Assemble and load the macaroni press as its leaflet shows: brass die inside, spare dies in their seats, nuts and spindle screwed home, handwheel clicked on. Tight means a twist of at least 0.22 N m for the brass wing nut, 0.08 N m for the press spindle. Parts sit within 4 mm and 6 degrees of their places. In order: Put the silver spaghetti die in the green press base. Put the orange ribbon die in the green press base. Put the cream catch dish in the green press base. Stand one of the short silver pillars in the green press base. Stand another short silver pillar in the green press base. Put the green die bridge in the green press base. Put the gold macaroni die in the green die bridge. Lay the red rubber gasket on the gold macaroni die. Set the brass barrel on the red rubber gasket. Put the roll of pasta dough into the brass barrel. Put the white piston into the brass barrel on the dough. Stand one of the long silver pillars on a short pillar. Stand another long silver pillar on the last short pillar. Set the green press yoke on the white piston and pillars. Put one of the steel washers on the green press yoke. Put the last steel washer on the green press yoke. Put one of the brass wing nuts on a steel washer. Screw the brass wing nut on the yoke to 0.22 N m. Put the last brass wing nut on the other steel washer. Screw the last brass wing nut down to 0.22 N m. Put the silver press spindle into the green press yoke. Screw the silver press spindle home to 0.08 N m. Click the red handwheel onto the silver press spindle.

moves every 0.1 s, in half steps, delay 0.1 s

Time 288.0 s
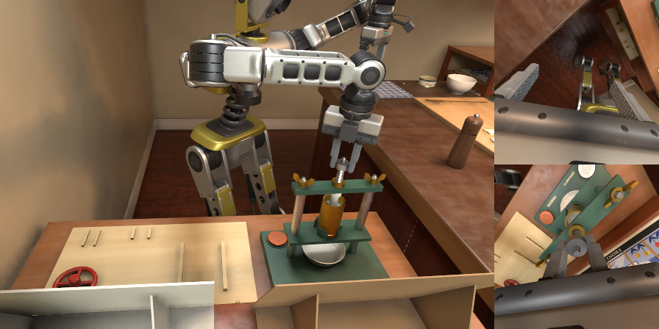C532 R558601409500600500585500447029e485547413 L602577521500600500430500428110e612544589

R498500500500602500500
R498500500500564500500
hold
R498500500500504500500
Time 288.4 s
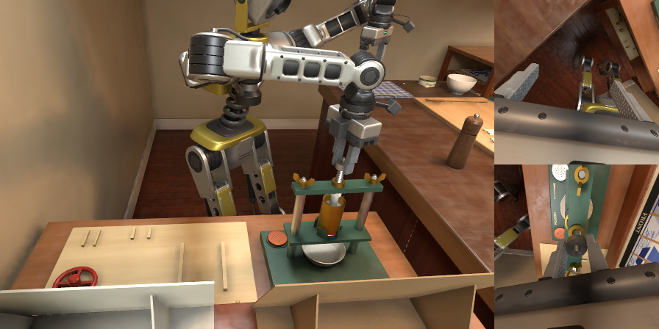C532 R558601409500600500541500409029e485545414 L602577521500600500430500428110e612544589

hold
R500500500500502500510
R500500500500500500509
hold
hold
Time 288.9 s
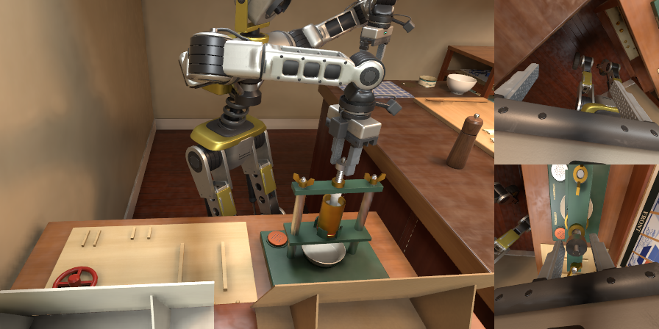C532 R558601409500600500541500409038e485545414 L602577521500600500430500429110e612544589

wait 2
R500480500
R498460500
R494450499500496500500
R490452498500490500500
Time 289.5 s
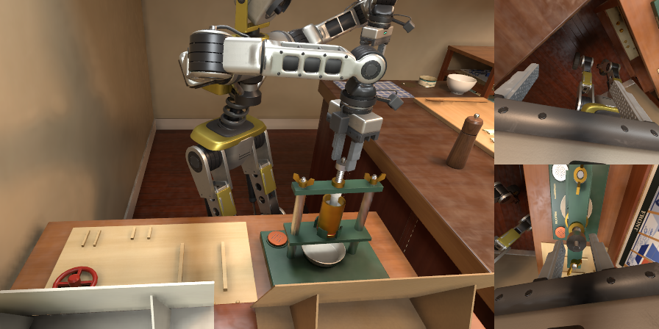C532 R557597409500600500541500409038e485543414 L602577520500600500430500428110e612544589

R481466495500478500500
R471484493500468500500
R467494491500464500500
R467496491500464500500
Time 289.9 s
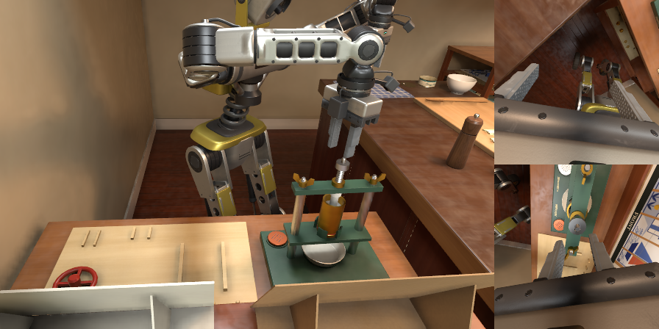C532 R553589408501600500554500416038e481541414 L602577521500600500430500428110e612544589

R467496493500464500500
R467498493500462500500
R467500493500462502500
R467502493500464502500e470502497
